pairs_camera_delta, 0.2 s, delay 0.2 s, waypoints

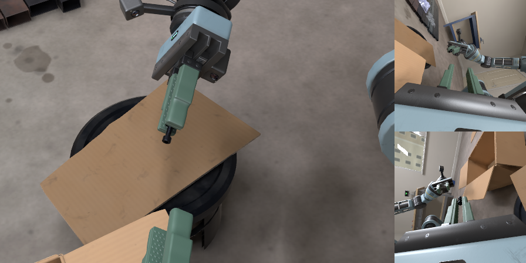R -28 -13 739, -21 86 -46, -44 34 83, 11. L -26 94 605, 10 -76 65, 50 -52 -69, 30. Camera 889, 1 -65 -76

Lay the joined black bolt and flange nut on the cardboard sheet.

R: position x=-13 y=-31 z=+80 rotation rx=+25.4 ry=-24.8 rz=+17.5 grip=-11 | L: position x=-3 y=+11 z=-9 rotation rx=-0.1 ry=-0.1 rz=+0.0
